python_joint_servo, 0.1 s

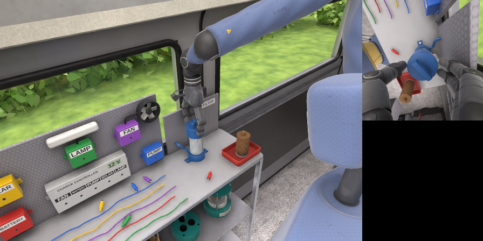R joints 163 15 -138 117 -39 53 -155, 590 -47 164, -1 0 -100, 95 -31 -1, 77, tips 0 -51 177, 15 48 178, -15 48 178. Torso joints 355. Camera -15 420 676, 70 -47 -54, -59 -80 -7
arm.servo_j([2.841, 0.255, -2.405, 2.045, -0.673, 0.923, -2.703])
arm.gripper.move(0.077)
arm.move_thumb(0.000, -0.051, 0.177)
arm.move_index(0.015, 0.048, 0.178)
arm.move_middle(-0.015, 0.048, 0.178)
torso.move(0.355)

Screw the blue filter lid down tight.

arm.servo_j([2.841, 0.255, -2.404, 2.045, -0.674, 0.923, -2.699])
arm.gripper.move(0.067)
arm.move_thumb(0.000, -0.046, 0.173)
arm.move_index(0.015, 0.043, 0.174)
arm.move_middle(-0.015, 0.043, 0.173)
